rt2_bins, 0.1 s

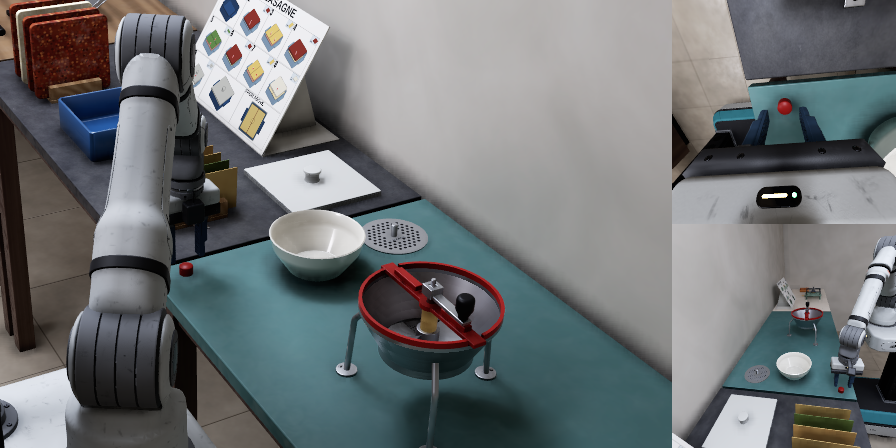R 371 505 864, 0 0 -100, 100 0 0, 44. Camera -315 -996 1880, 48 72 -50, 85 -52 5

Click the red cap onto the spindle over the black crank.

0 129 128 120 128 128 128 154
